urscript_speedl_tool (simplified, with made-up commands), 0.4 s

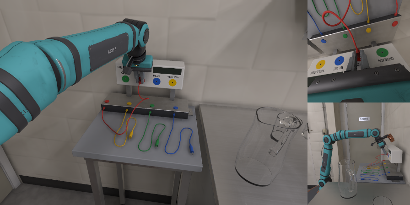R -49 303 721, 6 91 41, -99 0 13, 11. Camera 1374, 2 50 87, 100 -3 0

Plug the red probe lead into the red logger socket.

speedl(in_tool([0.002, 0.001, -0.002, 0.00, 0.02, 0.00]), a=5)
rq_move(195)
